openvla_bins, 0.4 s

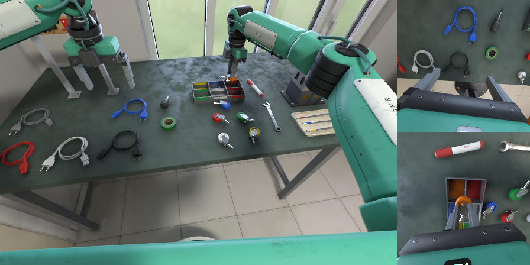R 144 -261 747, 0 64 76, 32 73 -61, 20. L -255 -140 490, 0 64 77, 100 -3 3, 110. Camera 513, 0 -64 -77

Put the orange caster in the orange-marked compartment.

147 122 154 129 163 169 33 128 128 128 128 128 128 255
